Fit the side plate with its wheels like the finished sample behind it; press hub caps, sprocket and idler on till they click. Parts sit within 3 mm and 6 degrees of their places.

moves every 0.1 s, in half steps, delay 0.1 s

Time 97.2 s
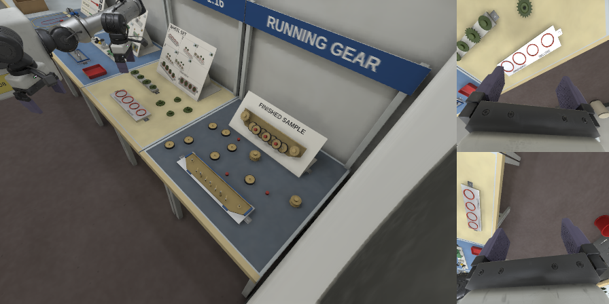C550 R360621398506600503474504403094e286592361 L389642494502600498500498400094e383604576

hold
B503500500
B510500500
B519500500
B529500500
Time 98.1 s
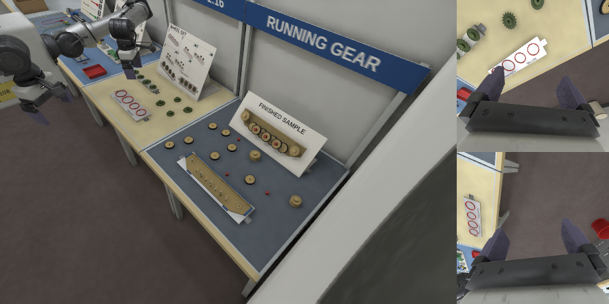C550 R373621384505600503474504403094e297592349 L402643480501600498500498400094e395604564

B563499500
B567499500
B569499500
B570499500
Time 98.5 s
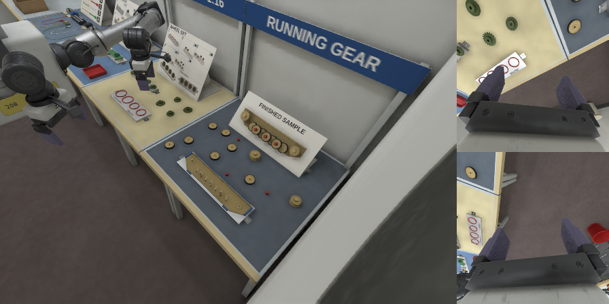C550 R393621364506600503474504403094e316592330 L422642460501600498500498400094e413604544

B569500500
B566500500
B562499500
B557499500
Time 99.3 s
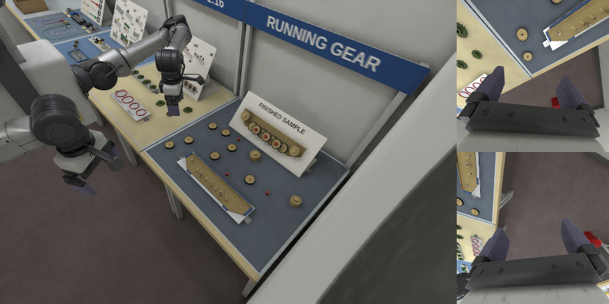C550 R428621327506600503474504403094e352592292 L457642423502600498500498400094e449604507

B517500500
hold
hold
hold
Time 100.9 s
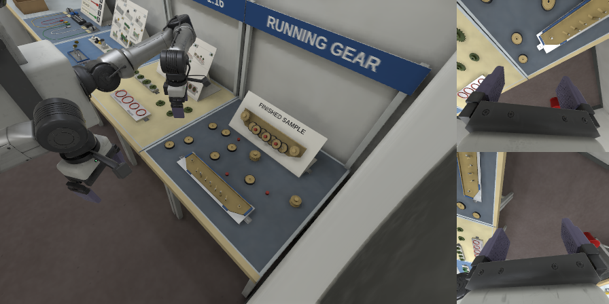C550 R432618323506600503474504403094e357590287 L461639419502600498500498400094e455602501

R500450500e501454502 L500450500e499452498
R500448500e501452502 L500448500e499450498
R500452500e501454502 L500452500e500452500
R500452500e500454500 L500454500e500452500
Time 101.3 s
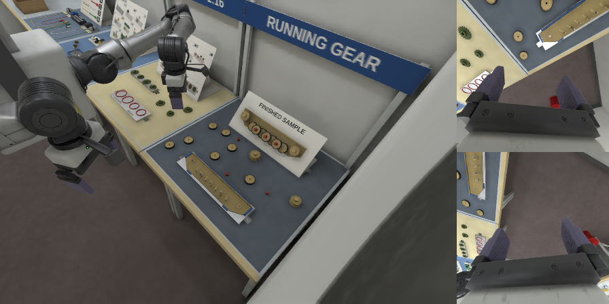C550 R432608323506600503474504403094e357581287 L461629419502600498500498400094e455592501

R500456500e500454500 L500456500e500454500
R500456500e500454500 L500456500e500456500
R500456500e500456500 L500456500e500456500
R500456500e500456500 L500456500e500456500
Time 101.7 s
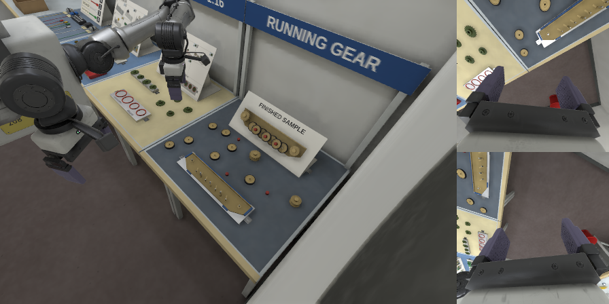C550 R432598323506600503474504403094e357571287 L461619419502600498500498400094e454582501

R500456500e500456500 L500456500e500456500
R500458500e500456500 L500456500e500458500
R500458500e500458500 L500458500e500458500
R500458500e500458500 L500458500e500458500
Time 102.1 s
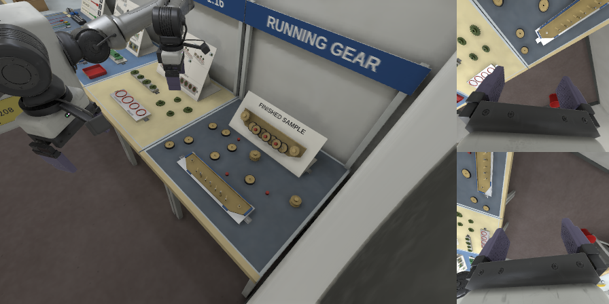C550 R432589323506600503474504403094e357561287 L461609419502600498500498400094e454573501

R500458500e500458500 L500458500e500458500
R500458500e500458500 L500458500e500458500
R500460500e500458500 L500460500e500458500
R500460500e500458500 L500460500e500458500
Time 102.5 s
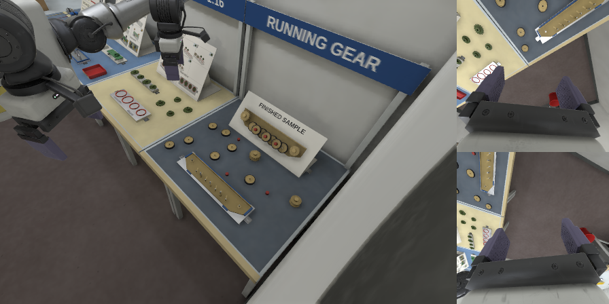C550 R432579323506600503474504403094e357552287 L461600419502600498500498400094e454564501

R500460500e500460500 L500460500e500460500
R500464500e502464499 L500466500e502466499
R500476500e500470497 L500476500e503474500
R500488500 L500488500
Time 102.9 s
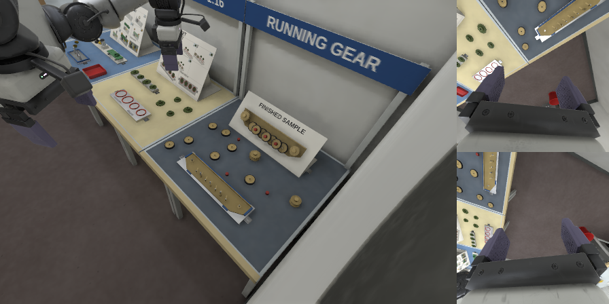C550 R432571323506600503474504403094e357544287 L461593419502600498500498400094e455555501

L500496500
hold
hold
hold
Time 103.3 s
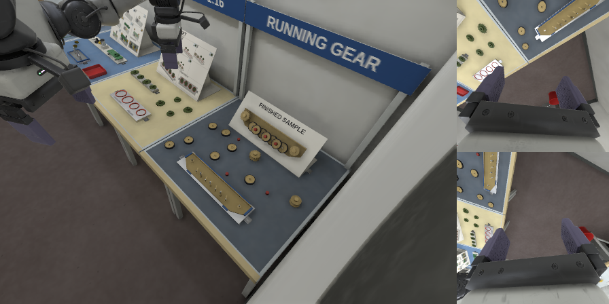C550 R432571323506600503474504403094e357542287 L461592419502600498500498400094e455554501

hold
L502500499
L508506494499502498500
L518514488495504497500
L529524482489508493500e513542497
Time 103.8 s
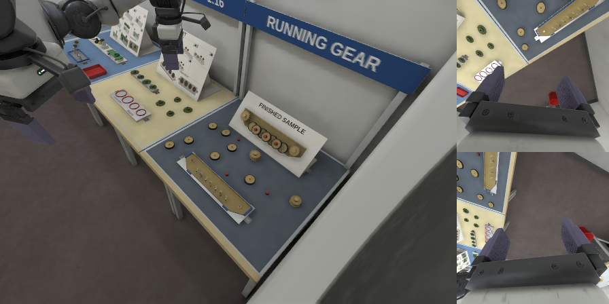C550 R432571323506600503474504403094e357542287 L462593418502600498499498400094e455553501

L541534475485510491500e517564496
L551544467483510488500e519576492
L559554465483512485500e515582490
L564566464482512481500e512592486
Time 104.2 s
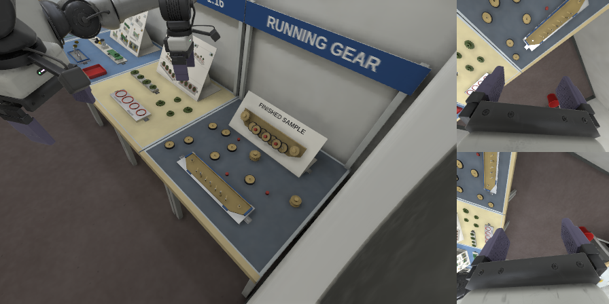C550 R432571323506600503474504403094e357542287 L472601413509599486492487401094e458565500

L567576465483510478500e506602485
L567584469484510477500e495610491
L567592475486508476500e486616488
L562600484489506473500e473620488
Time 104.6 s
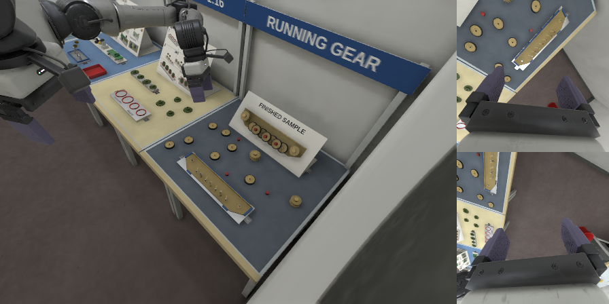C550 R432571323506600503474504403094e357542287 L486618406522594473481477404094e460586497

L553606493495506471500e461618490
L545608502500504472500e453612489
L536610510504502473500e444606491
L524606517507502477500e437598492
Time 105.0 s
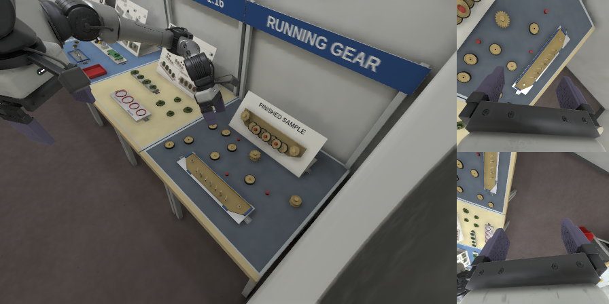C550 R432571323506600503474504403094e357542287 L497640405538587470473479406094e452611495

L513600523511502478500e434586491
L506592526512500480500e435574493
L498580527512500483500e439560495
L494566525513502487500e448548496
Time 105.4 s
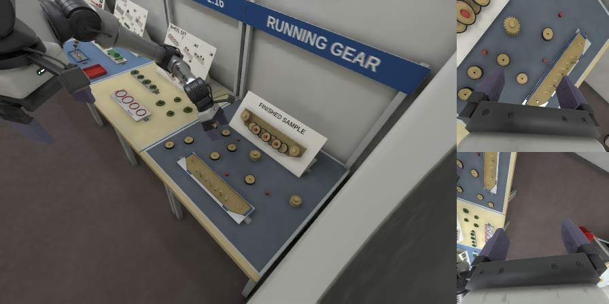C550 R432571323506600503474504403094e357542287 L499661410550583476470491405094e439629493

L493552521512502490500e458536495
L494536515508500494500e469524497
L496518508505500496500e483512498
L500506503
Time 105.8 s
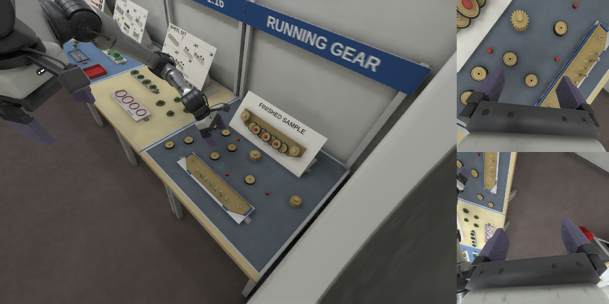C550 R432571323506600503474504403094e357542287 L498671414555581481469499405094e430638492

L500502500
hold
hold
L499498498
L499502496500500500484
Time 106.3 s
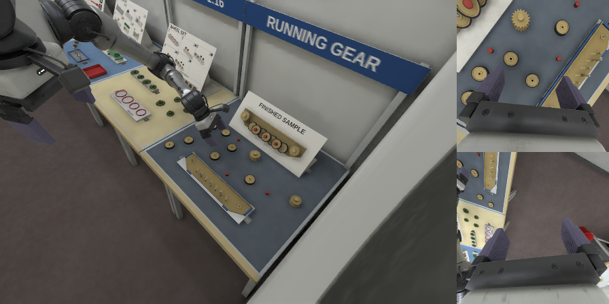C550 R432571323506600503474504403094e357542287 L498671414556581482469500405094e429638492

L498532491500502500500
L498566488500504500468
L497578487e480528478
L498570488499504498500e480528478
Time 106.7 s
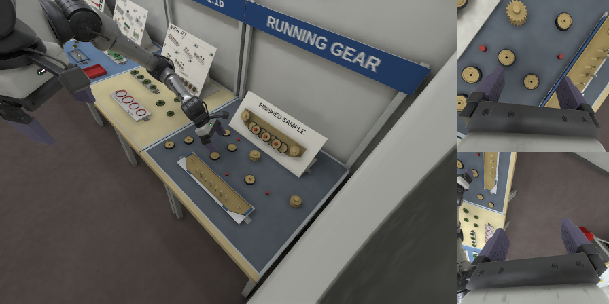C550 R432571323506600503474504403094e357542287 L498681412555581481467500406093e428640490

L498552491
L498534497
L500516500
hold
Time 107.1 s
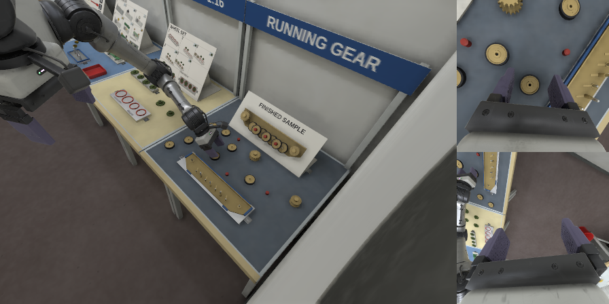C550 R432571323506600503474504403094e357542287 L497691410555581480466500406062e425644486

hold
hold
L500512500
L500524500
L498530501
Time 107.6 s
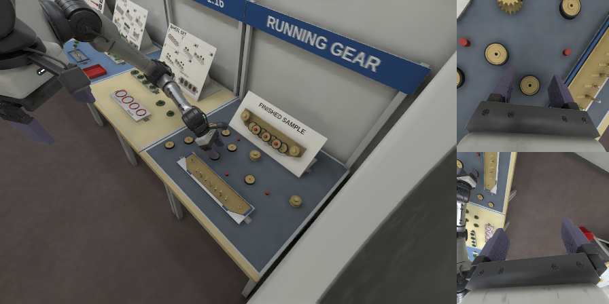C550 R432571323506600503474504403094e357542287 L497692410555581480466500406062e425645486

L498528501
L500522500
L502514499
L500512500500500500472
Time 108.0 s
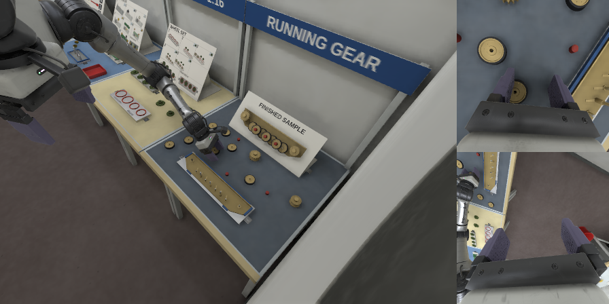C550 R432571323506600503474504403094e357542287 L497697410556581480466500406062e424646485

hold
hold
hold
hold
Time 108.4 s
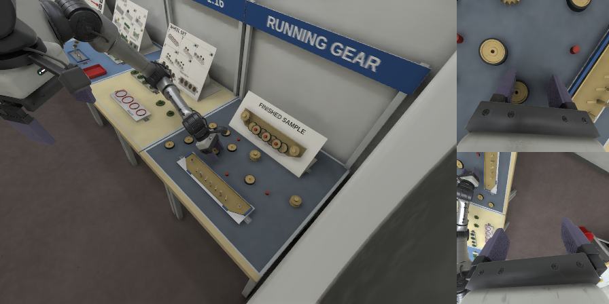C550 R432571323506600503474505403094e357542287 L498697411556580481466502406053e424646485

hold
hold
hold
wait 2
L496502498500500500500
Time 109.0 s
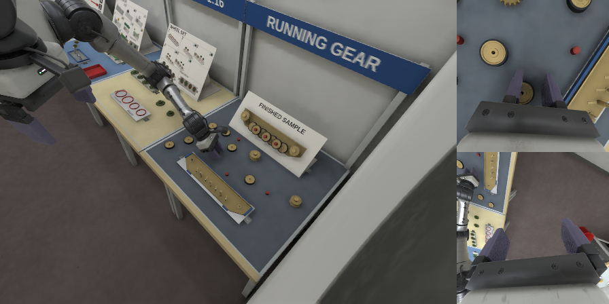C550 R432571323506600503474505403094e357542287 L498697411556580480466501406035e424646485

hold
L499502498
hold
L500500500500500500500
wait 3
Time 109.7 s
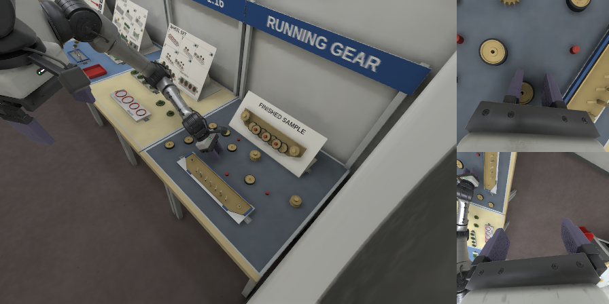C550 R432571323506600503474504403094e357542287 L498697411557580481466502406034e424646485

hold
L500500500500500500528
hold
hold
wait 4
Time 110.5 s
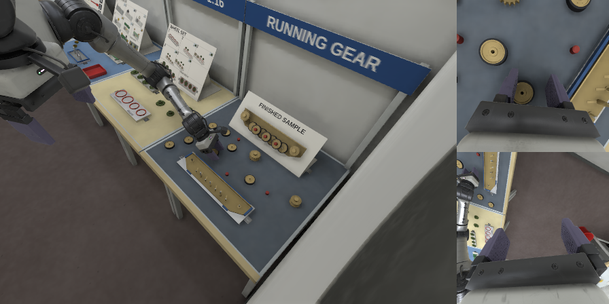C550 R432571323506600503474504403094e357542287 L498697411557580481466502406056e424646485

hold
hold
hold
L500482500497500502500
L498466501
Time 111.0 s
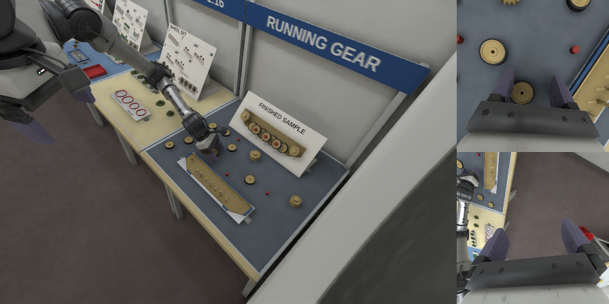C550 R432571323506600503474504403094e357542287 L498697411556580481466502406062e424646485

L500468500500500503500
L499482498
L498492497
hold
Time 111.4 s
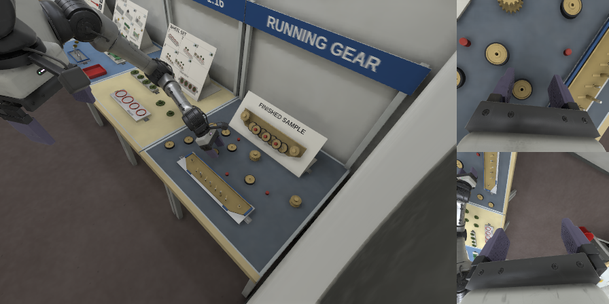C550 R432571323506600503474504403094e357542287 L497691410555581480466500406062e426644487

hold
hold
L500490500
L498482504
L497488518500496500500
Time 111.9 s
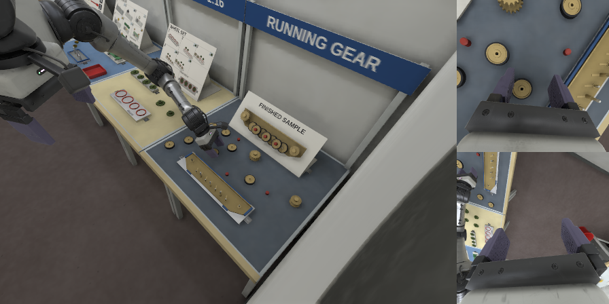C550 R432571323506600503474504403094e357542287 L497690410555581480466500406062e426643487

L493504529e483498517
L493514523500496500500
L496516511
hold
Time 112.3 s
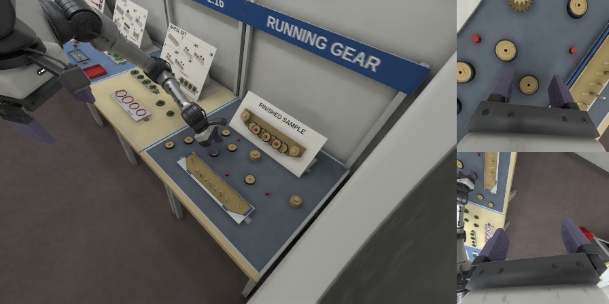C550 R432571323506600503474505403094e357542287 L496690415555581481468500405062e424643490

L501502502
hold
hold
L500512500
